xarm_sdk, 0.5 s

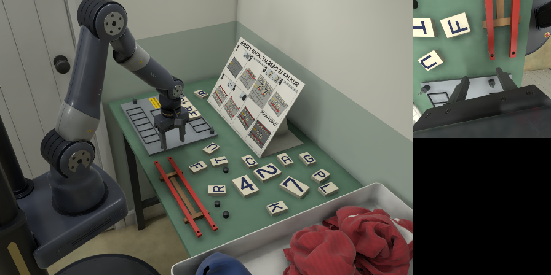R 428 8 61, 0 1 -100, -99 14 0, 64. Base. Camera -254 -857 925, 55 57 -61, 72 -70 0
arm.set_servo_cartesian([427.5, 7.8, 60.7, -180.0, 0.4, -97.9])
arm.set_gripper_position(494)
base.move(0.0, 0.0, 0.0)

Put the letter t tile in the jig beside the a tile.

arm.set_servo_cartesian([427.9, 7.7, 60.5, -180.0, 0.4, -97.8])
base.move(9.8, -0.1, -1.7)
